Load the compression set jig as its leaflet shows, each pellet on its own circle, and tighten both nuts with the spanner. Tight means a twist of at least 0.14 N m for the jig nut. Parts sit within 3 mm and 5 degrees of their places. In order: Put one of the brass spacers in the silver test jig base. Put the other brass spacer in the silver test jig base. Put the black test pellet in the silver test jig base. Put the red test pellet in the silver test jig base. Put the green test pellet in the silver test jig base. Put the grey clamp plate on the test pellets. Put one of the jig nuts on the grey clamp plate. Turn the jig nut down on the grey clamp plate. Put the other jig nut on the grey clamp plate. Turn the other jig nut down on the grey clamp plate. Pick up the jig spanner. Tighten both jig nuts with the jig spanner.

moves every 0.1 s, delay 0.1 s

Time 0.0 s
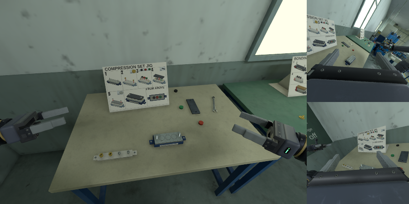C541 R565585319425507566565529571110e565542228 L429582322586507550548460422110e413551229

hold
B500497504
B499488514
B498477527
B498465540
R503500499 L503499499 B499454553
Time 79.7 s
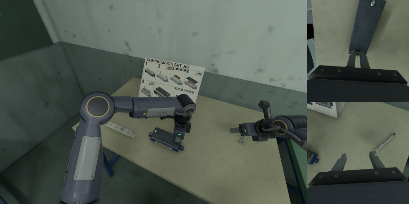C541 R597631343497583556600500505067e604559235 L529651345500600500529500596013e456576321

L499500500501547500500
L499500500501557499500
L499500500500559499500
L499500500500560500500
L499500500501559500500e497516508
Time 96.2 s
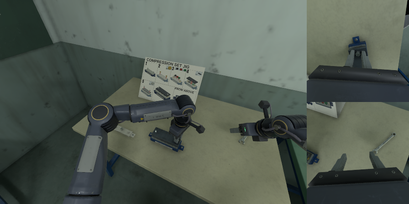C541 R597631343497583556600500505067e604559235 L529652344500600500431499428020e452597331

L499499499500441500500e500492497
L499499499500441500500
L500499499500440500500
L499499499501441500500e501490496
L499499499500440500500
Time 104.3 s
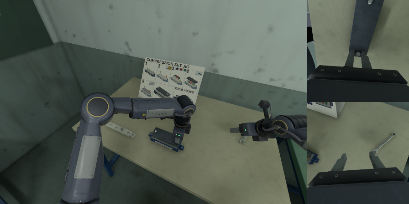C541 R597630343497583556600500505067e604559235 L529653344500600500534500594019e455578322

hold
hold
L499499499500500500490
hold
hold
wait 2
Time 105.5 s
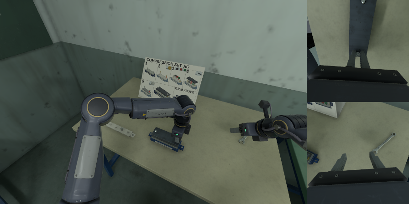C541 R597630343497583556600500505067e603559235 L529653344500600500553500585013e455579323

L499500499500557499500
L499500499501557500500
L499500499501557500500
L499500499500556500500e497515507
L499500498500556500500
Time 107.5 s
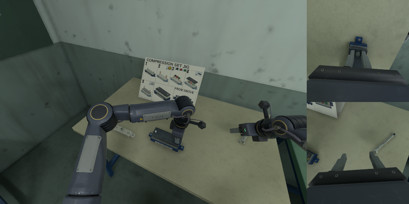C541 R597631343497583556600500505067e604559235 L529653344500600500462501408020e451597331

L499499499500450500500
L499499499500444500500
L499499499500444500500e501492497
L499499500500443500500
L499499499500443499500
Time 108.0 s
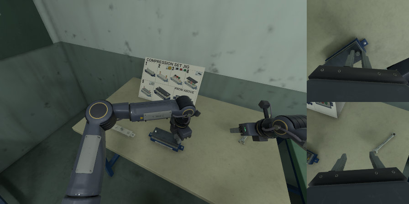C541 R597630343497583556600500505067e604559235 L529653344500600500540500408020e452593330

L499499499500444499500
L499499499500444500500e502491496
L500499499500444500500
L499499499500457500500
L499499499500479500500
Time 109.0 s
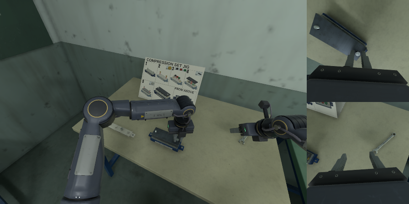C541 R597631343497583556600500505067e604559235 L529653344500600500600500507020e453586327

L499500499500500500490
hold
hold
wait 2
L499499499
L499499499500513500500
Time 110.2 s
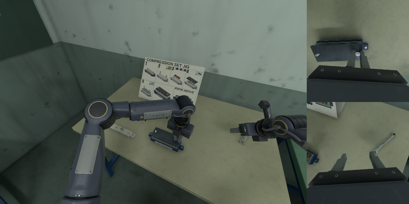C541 R597630343497583556600500505067e603559235 L529653344500600500576500435013e452590329

L499499499500559499500
L499499499500559499500e498512505
L499499499500561500500
L499499499501560500500
L499499499500560500500e500512504
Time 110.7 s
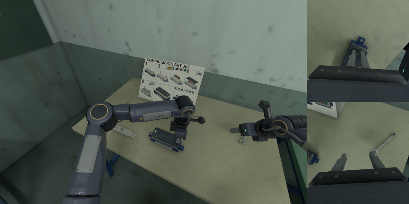C541 R597631343497583556600500505067e604559234 L529653344500600500478500402013e452596331

L499499499500560500500
L499499499500550500500
L499499499500536500500
L499499499500525500500
L499499499500520500500
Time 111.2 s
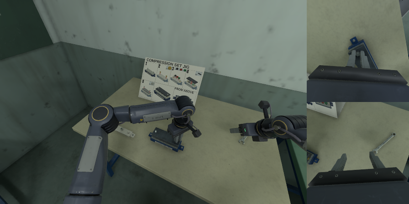C541 R597631343497583556600500505067e604559235 L529653344500600500411500454013e451600332

L499499499500520500500
L499499499500520500500
L499499499500515500500e500505501
L499499499500507500500
hold
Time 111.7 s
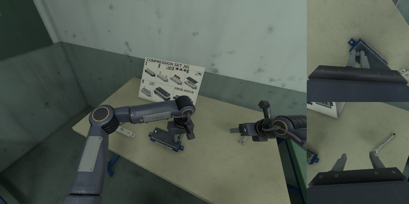C541 R597631343497583556600500505067e603559235 L529653344500600500401500484013e452601333

hold
L499499499500500500510
L499499499500500500507
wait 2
L498498499
L495490500500497500503
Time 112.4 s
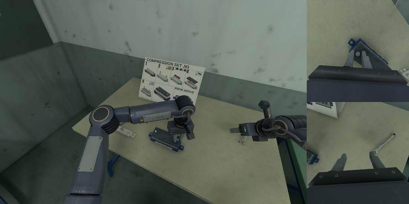C541 R597631343497583556600500505067e604559235 L529653344500600500401500485020e452602333

L490482502500492500500
L479483506500483500500
L467490510500475500500
L463495511500471499500
L464498511500470500500e468498496
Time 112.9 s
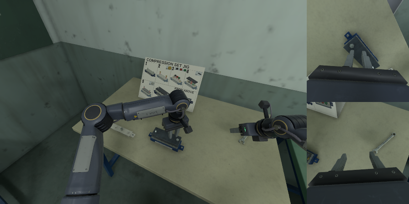C541 R597631343497583556600500505067e603559235 L521647347500600500407500463023e444597331

L466499510500471500500
L467499509500471500500
L468499509500470500500
L469500509500470500500
L470500509500471500500
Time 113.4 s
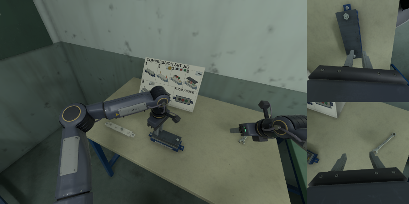C541 R598631343497583556600500505067e604560235 L503647353501600500440500420023e429595328

L470499508500471500500
L470499509500471500500e480497491
L471499508500471500500e481498491
L471499508500471500500
L470499508500470500500
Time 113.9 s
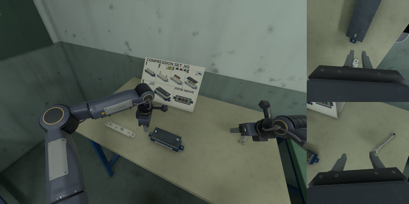C541 R598630343497583556600500505067e604559235 L488646357501600500490500401023e417592323

L471500509500471500500
L470500509500471500500
L469499509500471500500
L468499509500471500500
L467500510500471500500e486498490
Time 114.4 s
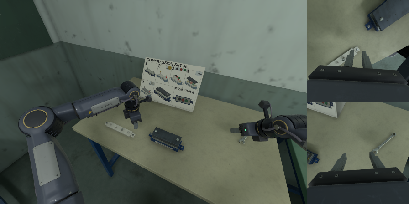C541 R598630343497583556600500505067e604559235 L472647362500600500543500410023e408588316

L466502510500471500500e486499490
L465505510500471500500e487499490
L467509510500473500500e488502492
L477513507500480500500
L488514503500486500500
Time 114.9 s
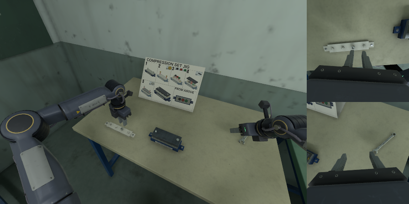C541 R598630343497583556600500505067e604559235 L455649368500600500583500444023e401588311

L496509500500493500500
hold
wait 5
L500499499
hold
hold
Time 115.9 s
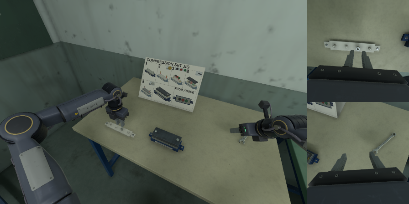C541 R598631343497583556600500505067e604559235 L452653369500600500589500455023e400589310

L500507499
L501515499
L500519499500499500500
L500516499
L500513499
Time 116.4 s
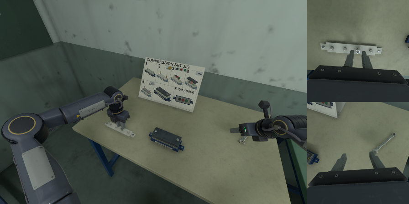C541 R598631343497583556600500505067e604559235 L452659369500600500589500455023e399591311

L500510499
L499505499
hold
hold
L500499500500500500487
hold
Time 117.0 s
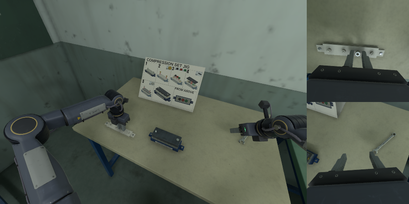C541 R598631343497583556600500505067e604559235 L452663369500600500589500455023e399593312

hold
hold
hold
hold
hold
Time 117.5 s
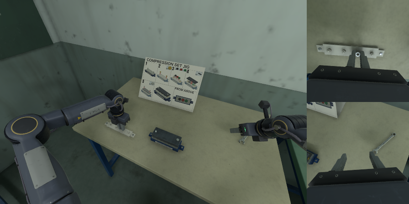C541 R598631343497583556600500505067e604559235 L452663369500600500589500455013e399593312

L500499499500500500497
L500499499500500500506
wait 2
L500489499
L501477498500499500500
L510466497500497500500
L521462494500496500500
L534470492500496500500e519488507
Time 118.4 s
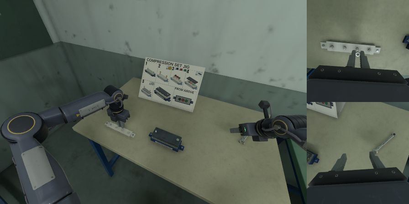C541 R598630343497583556600500505067e604559235 L454654369501600500590499457012e401589311

L544480490500495500500e523493512
L549490488500494500500e527496515
L551493487500494500500e530496516
L551496487500494500500e532498516
L549496489500494500500e533499515
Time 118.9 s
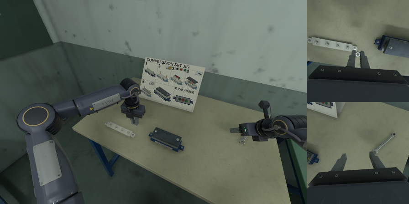C541 R598631343497583556600500505067e604559235 L476645364500600500594500466012e413584317

L546497489500495499500
L542498490500496499500
L531500492
L520503494500499500500
L508505497
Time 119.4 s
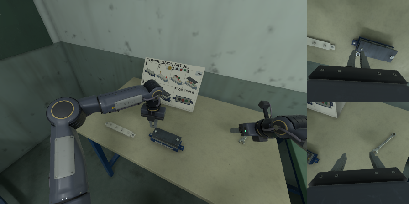C541 R598631343497583556600500505067e604559235 L499644359500600500596500474012e429584323

L502505499
hold
hold
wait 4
L498500499
hold
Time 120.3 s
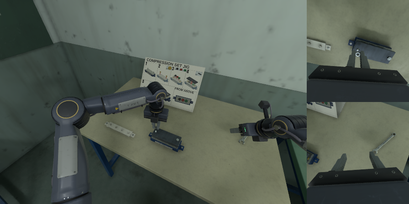C541 R598631343497583556600500505067e604559235 L501646358500600500597500474012e431585324

hold
hold
L500504499
L500509499
L499511499
L499509499
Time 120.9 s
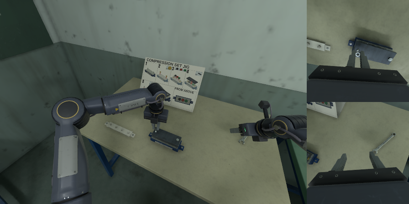C541 R598631343497583556600500505067e604559235 L501648358500600500597500474012e431585324

L499506499
L499504499
L499502499
L499502499
hold
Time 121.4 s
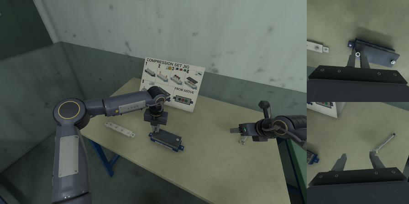C541 R598631343497583556600500505067e604559235 L501651358500600500597500474012e431587325

hold
L499500499500524500500
L499500499500548500500e497513505
L499500499500559500500
L499500499500558500500
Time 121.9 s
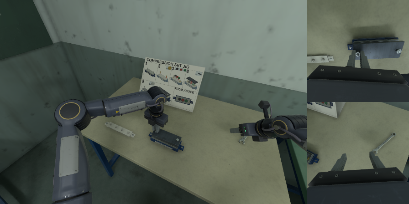C541 R598631343497583556600500505067e604559235 L501651358500600500576500435012e430589326

L499500499500559500500
L499500499500560500500e497514505
L499500499500560499500
L499500499500560499500
L499500499500560500500
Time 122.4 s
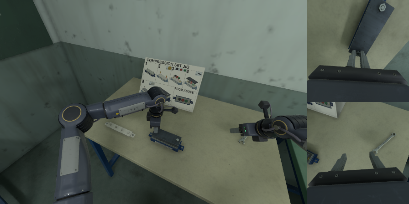C541 R598631343497583556600500505067e604559235 L501652358500600500478500402012e429595328

L499500499501560500500e500512504
L499500499501560500500
L499500499500559500500
L499500499500559500500
L499500499500559500500e500511503
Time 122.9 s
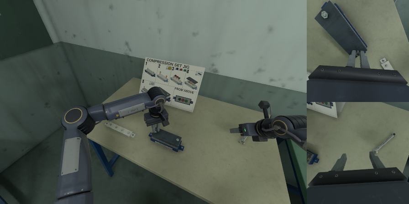C541 R598631343497583556600500505067e604559235 L501652358500600500403500474012e429600330

L499500499500560500500
L499500499500556500510
L499500499500535500507
L499500499500514500500
hold
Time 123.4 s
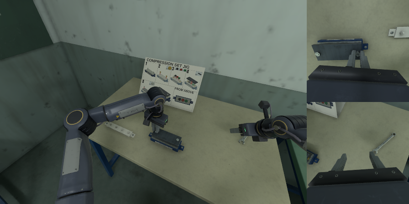C541 R598631343497583556600500505067e604559235 L501652358500600500416500555012e429604331

L499500499500496500500
L499499499500475500500e501500500
L500499499500453500500
L500499499500443500500
L500499500500441500500e500492498
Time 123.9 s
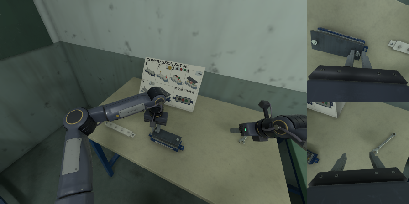C541 R598630343497583556600500505067e604559235 L501652358500600500401500515019e429603330

L499499500500440500500
L499499499500440500500
L499499499500439500500e499492497
L499499499500441500500
L500499500500440500500
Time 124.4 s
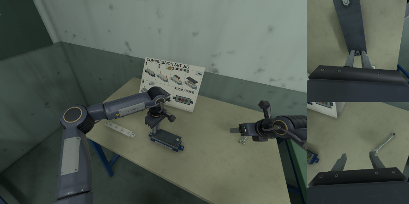C541 R598631343497583556600500505067e604559235 L501652358500600499441499419019e429598329

L500499499501441500500e500491497
L499499499501440500500
L499499499500440499500
L499499499500440499500
L499499499500441500500e502490496
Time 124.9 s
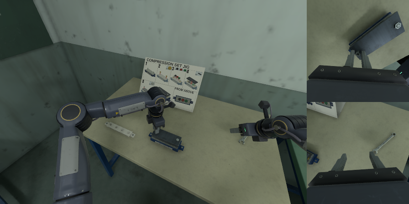C541 R598631343497583556600500505067e604559235 L501652358500600500544500410019e429593327

L499499499500440500500
L500499499500441500500
L499499499500440500500
L499499500500440500500e503490496
L499499499500439500500
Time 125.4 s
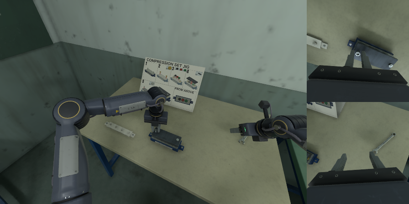C541 R598631343497583556600500505067e604559235 L501652358500600500600500498019e431586325

L499499499500440500500
L499499499500441500500
L499499499500440500500
L500500499500439500500e505490494
L499499499500444500500
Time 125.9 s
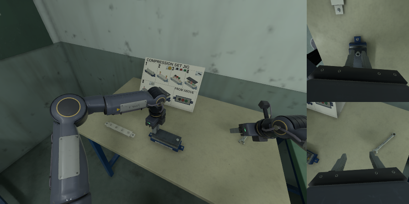C541 R598631343497583556600500505067e604559235 L501652358500600500548500588019e433579321

L499499500500464500500
L499499499500486500500
hold
hold
L499499500500500500490
hold
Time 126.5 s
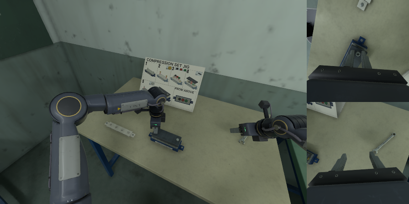C541 R598630343497583556600500505067e604559235 L501652358500600500507500600019e435576320

hold
hold
hold
hold
L499499499500504499500
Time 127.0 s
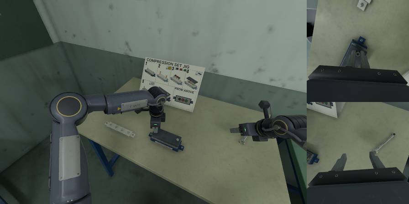C541 R598630343497583556600500505067e604559235 L501652358500600500507500600013e435576320

L499499499500524499497
L499500499501546500506
L499500499501558500500
L499500499500559500500e494515508
L499500499500560500500
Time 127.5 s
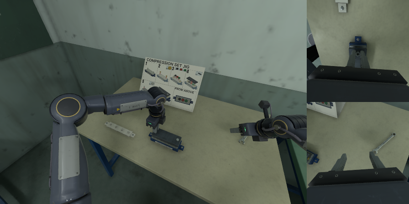C541 R598630343497583556600500505067e604559235 L501652358500600500559500581013e433579321

L499500499500559500500
L499500499500559500500
L499500499500559500500e495516507
L499500499500559500500
L499499499500561500500
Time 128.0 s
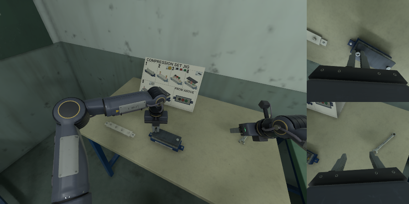C541 R598631343497583556600500505067e604559235 L501652358500600500599500486012e431586325

L499500499500560499500
L499500499500559499500
L499500499500560500500e498514505
L499500499500560500500
L499499499500559500500
